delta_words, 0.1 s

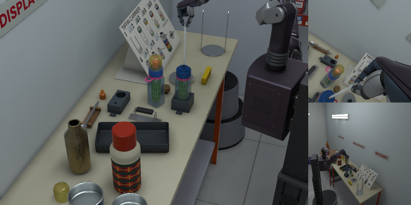R 104 799 1555, -1 100 0, -85 -1 52, 0, tips 13 30 104, 14 45 105, 5 38 52, -9 36 47, -18 35 43. Base. Camera 2030, -1 60 80, 100 1 0

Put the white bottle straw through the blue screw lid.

R left 1 down 5 tipaway 0t502510497i502491496m500500501r500499500l500500500 B500500500
